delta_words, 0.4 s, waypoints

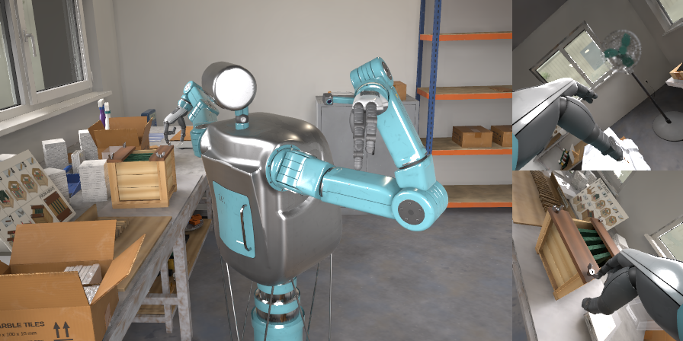R -361 445 2078, 0 100 0, -89 0 -46, 29, tips 15 18 124, 15 80 126, 6 44 74. L 174 218 839, -15 85 -50, 11 51 85, 96, tips 15 12 123, 21 -106 124, 4 -106 125. Base. Camera 666, -1 27 96, 100 3 0

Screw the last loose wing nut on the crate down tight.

R right 24 down 1 near 9 tipaway 1 cw 1 close 3t500500500i499494499m500500499 L right 1 tipaway 0t500500500 B500500500
